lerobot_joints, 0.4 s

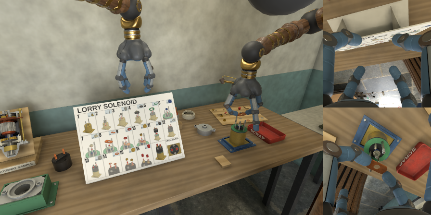R joints 30 80 -114 131 -114 79 29, 409 -28 162, 0 0 -100, -23 -97 0, 37, tips 0 -28 163, 121 0 175, 0 28 163, -121 0 174. L joints 81 98 -98 125 -88 79 -14, 518 425 328, -1 0 -100, 54 -84 0, 86, tips 0 52 179, 53 0 179, 0 -53 179, -53 0 179. Torso joints 456. Base. Camera -191 553 569, 86 -28 -43, -32 -95 -3
{"right_j1.pos": 29.9, "right_j2.pos": 80.3, "right_j3.pos": -114.3, "right_j4.pos": 131.4, "right_j5.pos": -113.8, "right_j6.pos": 78.9, "right_j7.pos": 29.0, "right_grip.pos": 19, "right_thumb_x.pos": 0.0, "right_thumb_y.pos": -28.1, "right_thumb_z.pos": 162.5, "right_index_x.pos": 121.3, "right_index_y.pos": -0.2, "right_index_z.pos": 174.6, "right_middle_x.pos": 0.0, "right_middle_y.pos": 28.2, "right_middle_z.pos": 162.8, "right_ring_x.pos": -121.4, "right_ring_y.pos": 0.3, "right_ring_z.pos": 174.2, "left_j1.pos": 80.7, "left_j2.pos": 98.0, "left_j3.pos": -97.8, "left_j4.pos": 125.0, "left_j5.pos": -87.8, "left_j6.pos": 79.1, "left_j7.pos": -13.6, "left_grip.pos": 44, "left_thumb_x.pos": 0.0, "left_thumb_y.pos": 52.4, "left_thumb_z.pos": 179.0, "left_index_x.pos": 52.5, "left_index_y.pos": -0.5, "left_index_z.pos": 178.7, "left_middle_x.pos": 0.2, "left_middle_y.pos": -52.8, "left_middle_z.pos": 178.6, "left_ring_x.pos": -52.6, "left_ring_y.pos": 0.2, "left_ring_z.pos": 178.7, "t1.pos": 456.4, "forward.pos": 0.0, "left.pos": 0.0, "turn_left.pos": 0.0}

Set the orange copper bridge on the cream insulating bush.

{"right_j1.pos": 30.0, "right_j2.pos": 80.1, "right_j3.pos": -114.6, "right_j4.pos": 131.2, "right_j5.pos": -114.1, "right_j6.pos": 78.6, "right_j7.pos": 28.9, "right_grip.pos": 11, "right_thumb_x.pos": 0.0, "right_thumb_y.pos": -25.8, "right_thumb_z.pos": 160.9, "right_index_x.pos": 121.5, "right_index_y.pos": -0.2, "right_index_z.pos": 174.6, "right_middle_x.pos": 0.1, "right_middle_y.pos": 22.5, "right_middle_z.pos": 159.8, "right_ring_x.pos": -121.6, "right_ring_y.pos": 0.3, "right_ring_z.pos": 174.1, "left_j1.pos": 80.7, "left_j2.pos": 98.0, "left_j3.pos": -97.8, "left_j4.pos": 125.0, "left_j5.pos": -87.8, "left_j6.pos": 79.1, "left_j7.pos": -13.7, "left_grip.pos": 44, "left_thumb_x.pos": 0.0, "left_thumb_y.pos": 52.0, "left_thumb_z.pos": 179.0, "left_index_x.pos": 53.0, "left_index_y.pos": -0.5, "left_index_z.pos": 178.6, "left_middle_x.pos": 0.3, "left_middle_y.pos": -52.9, "left_middle_z.pos": 178.5, "left_ring_x.pos": -52.7, "left_ring_y.pos": 0.2, "left_ring_z.pos": 178.5, "t1.pos": 456.5, "forward.pos": 0.1, "left.pos": -0.2, "turn_left.pos": 0.0}
